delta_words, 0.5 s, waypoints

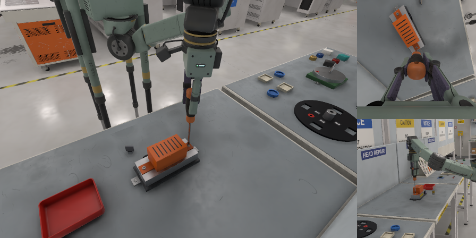R 46 281 372, 0 100 0, -6 0 100, 31. Base. Camera 499, 3 67 74, 100 -4 0

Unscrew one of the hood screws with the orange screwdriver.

R down 8 away 2 cw 43 close 31 B499500500
